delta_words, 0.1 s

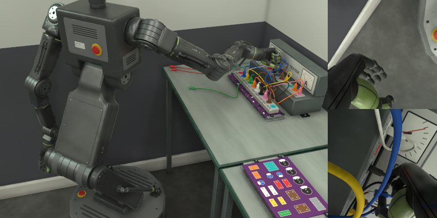R 558 737 1460, 70 28 -65, 68 2 73, 1, tips 16 35 106, 20 56 108, 6 45 62, -11 44 55, -22 43 50. L -607 1229 1278, -7 65 -75, 31 -71 -64, 36, tips 15 -21 124, 21 -72 126, 4 -73 125, -12 -73 122, -27 -75 109. Base. Camera 1668, 0 55 83, 100 1 0

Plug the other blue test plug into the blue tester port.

R right 1 up 11 tipaway 2 tipleft 2 close 1t502510495i501491495m500499501r500500500l500500500 L right 0 open 1t500500500i500500500m500499500r500500500l500499500 B500500500
